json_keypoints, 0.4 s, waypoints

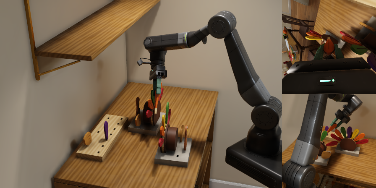R 497 259 255, -46 43 -78, 76 -27 -60, 35. Base. Camera -725 1341 1046, 70 -56 -44, -63 -77 -2
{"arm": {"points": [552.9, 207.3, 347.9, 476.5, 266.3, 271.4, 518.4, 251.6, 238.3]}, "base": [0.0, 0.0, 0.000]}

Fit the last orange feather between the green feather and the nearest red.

{"arm": {"points": [538.9, 152.0, 336.3, 473.0, 223.2, 262.1, 496.4, 198.5, 231.7]}, "base": [-0.4, 0.2, 0.000]}
